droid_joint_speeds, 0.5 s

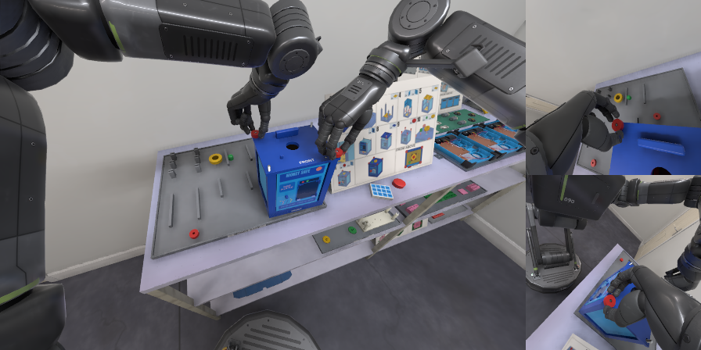R joints 110 25 -79 72 130 -99 -71, 485 -75 224, 2 -2 -100, -61 79 -3, 24, tips 15 27 124, 23 66 125, 6 66 125, -10 40 66, -22 39 59. L joints 141 16 -119 91 99 -96 120, 534 121 221, 1 -2 -100, -53 -85 1, 24, tips 15 -27 124, 24 -67 125, 6 -66 125, -10 -41 66, -21 -39 60. Torso joints 189. Base. Head 12 38. Camera 156 17 472, 67 16 -73, 20 -98 -3

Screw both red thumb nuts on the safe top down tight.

[0.10, 0.21, -0.13, 0.31, -0.04, 0.44, 0.56, 0.98, 0.005, 0.038, -0.012, -0.002, -0.017, -0.005, 0.000, -0.018, -0.007, 0.000, 0.000, -0.005, 0.001, 0.000, -0.003, 0.03, 0.20, 0.06, 0.25, -0.22, 0.26, -0.40, 1.00, 0.007, -0.065, -0.029, -0.004, 0.032, -0.012, -0.002, 0.029, -0.013, 0.000, 0.000, -0.005, -0.001, 0.000, -0.004, -0.002, 0.000, 0.000, 0.000, 0.00, 0.00]
